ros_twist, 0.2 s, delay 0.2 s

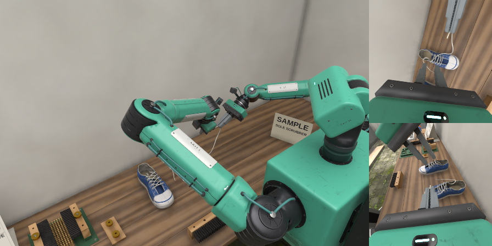R 620 -108 250, 5 85 -52, 100 -4 3, 2. L 631 4 273, 49 -18 -85, -87 -9 -48, 22. Base. Camera -200 650 1073, 67 -46 -59, -58 -81 -3

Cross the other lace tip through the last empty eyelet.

right_twist: {linear: {x: 0.088, y: -0.023, z: -0.200}, angular: {x: -0.01, y: -0.12, z: -0.09}}
right_gripper: {position: 0.000}
left_twist: {linear: {x: 0.124, y: 0.084, z: -0.153}, angular: {x: -0.25, y: 0.48, z: -0.19}}
left_gripper: {position: 0.018}
cmd_vel: {linear: {x: 0.000, y: 0.000}, angular: {z: 0.00}}
